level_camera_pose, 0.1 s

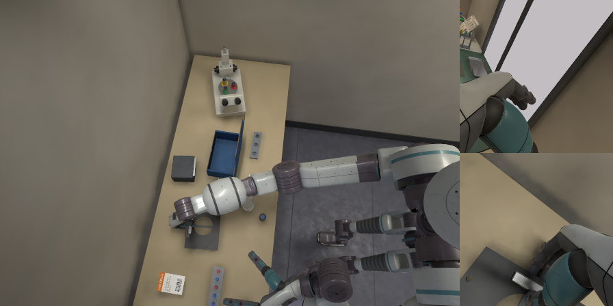R -224 1484 239, 39 92 -4, -92 39 7, 26, tips 21 36 153, 34 82 155, 8 82 154. L 18 941 -4, -77 47 44, 49 -2 87, 119, tips 21 14 152, 30 -130 154, 6 -130 154. Base. Camera 1518, -2 92 38, 100 2 0
R444871310539592496408539507026t500500500i500500500m500500500 L505735249423547544549498587119t500500500i500500500m500500500 B500500500

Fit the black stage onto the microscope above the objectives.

R444866310540592496409540506011t504536486i498481494m499484493
